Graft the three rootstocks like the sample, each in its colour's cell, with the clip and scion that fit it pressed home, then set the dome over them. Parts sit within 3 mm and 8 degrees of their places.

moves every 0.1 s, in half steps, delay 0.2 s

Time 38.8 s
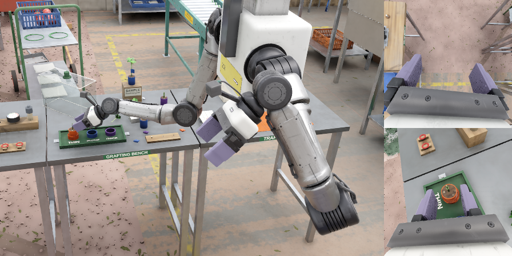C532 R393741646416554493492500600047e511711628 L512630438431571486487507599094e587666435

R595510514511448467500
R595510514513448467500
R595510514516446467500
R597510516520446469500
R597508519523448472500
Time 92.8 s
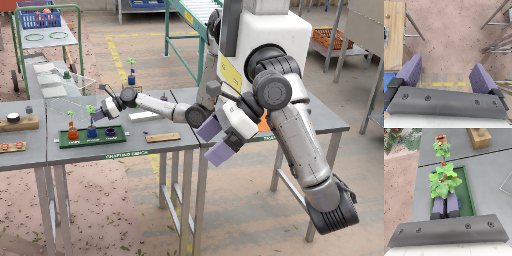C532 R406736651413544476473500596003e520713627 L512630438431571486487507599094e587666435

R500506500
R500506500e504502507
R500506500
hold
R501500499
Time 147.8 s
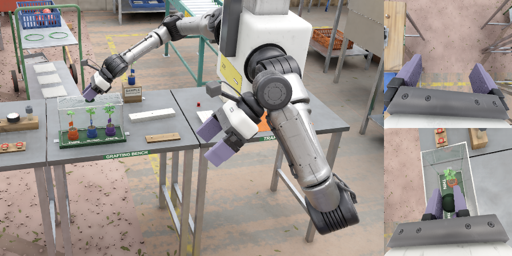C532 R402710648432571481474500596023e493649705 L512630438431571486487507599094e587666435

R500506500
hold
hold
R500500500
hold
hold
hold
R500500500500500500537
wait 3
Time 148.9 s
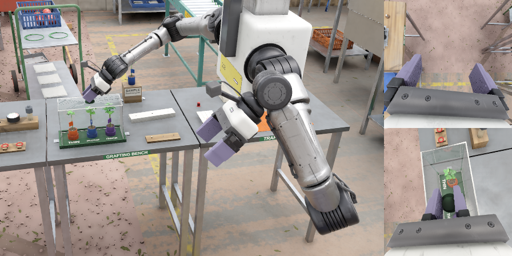C532 R402711648432570481474500596023e493650705 L512630438431571486487507599094e587666435

hold
hold
hold
hold
R503494500
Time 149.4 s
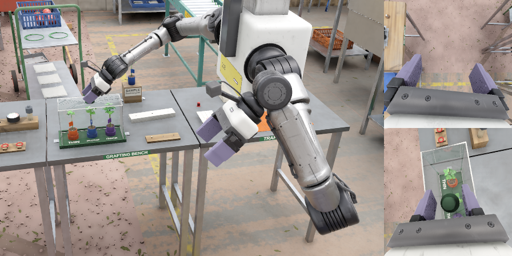C532 R402711648432570481474500596060e493650705 L512630438431571486487507599094e587666435

R508480503
R512466505
R515458505
R514456504
R510452502
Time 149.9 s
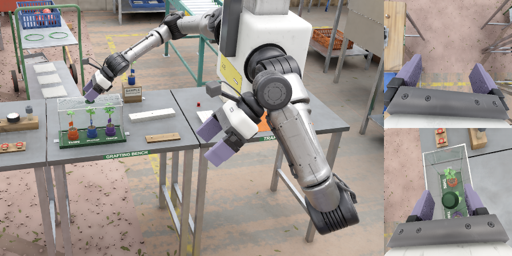C532 R404706649431570481474500596060e495646708 L512630438431571486487507599094e587666435

R506446500
R503434503
R501428501
R500440500
R500460500
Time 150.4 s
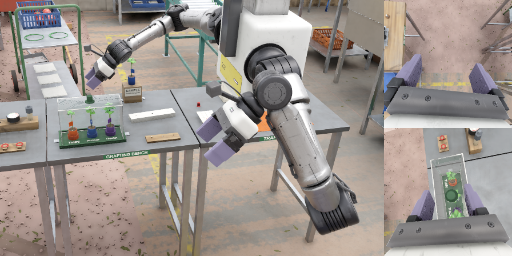C532 R406690650431570481474500597060e497637711 L512630438431571486487507599094e587666435

R500480500
hold
hold
hold
hold
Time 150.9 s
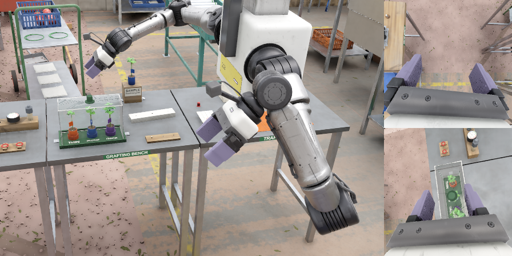C532 R406683650432570481474500596060e497635712 L512630438431571486487507599094e587666435

hold
hold
hold
hold
hold
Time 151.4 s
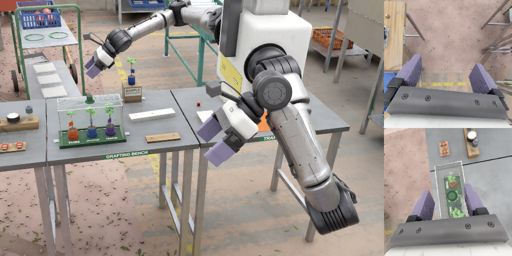C532 R406683650432570481474500596060e497635712 L512630438431571486487507599094e587666435

hold
hold
hold
hold
hold
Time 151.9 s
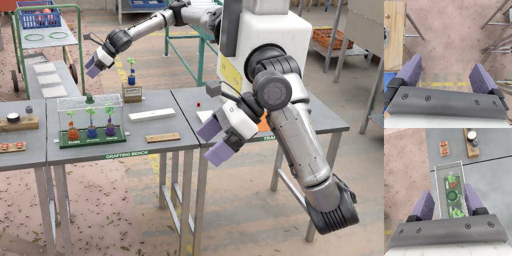C532 R406683650432570481474500596060e497635712 L512630438431571486487507599094e587666435

done
